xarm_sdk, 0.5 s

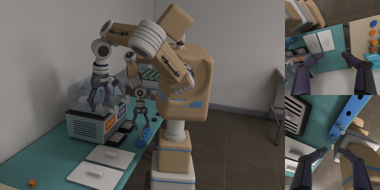R 212 -123 121, -6 20 -98, -97 -26 0, 25, tips 0 -22 146, 0 21 146. L 347 331 474, 8 -4 -100, 42 91 0, 48, tips 0 33 146, 0 -32 146. Base. Camera 106 1172 868, 7 -93 -37, -100 -9 3
right.set_servo_cartesian([212.5, -123.5, 120.8, 179.8, 11.8, -75.0])
right.set_gripper_position(172)
right.move_thumb(0.0, -21.5, 146.2)
right.move_index(0.0, 20.5, 146.2)
left.set_servo_cartesian([347.4, 331.3, 473.8, 179.9, 5.2, 154.9])
left.set_gripper_position(327)
left.move_thumb(0.0, 33.0, 146.1)
left.move_index(0.0, -32.1, 146.4)
base.move(0.0, 0.0, 0.0)

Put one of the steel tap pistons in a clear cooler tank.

right.set_servo_cartesian([211.0, -123.8, 89.4, 180.1, 12.1, -74.5])
right.move_thumb(0.0, -22.1, 146.1)
right.move_index(0.0, 20.9, 146.2)
left.set_servo_cartesian([347.4, 331.3, 473.7, 179.8, 5.1, 154.9])
left.set_gripper_position(328)
left.move_thumb(0.0, 33.3, 145.4)
left.move_index(0.0, -31.9, 146.4)
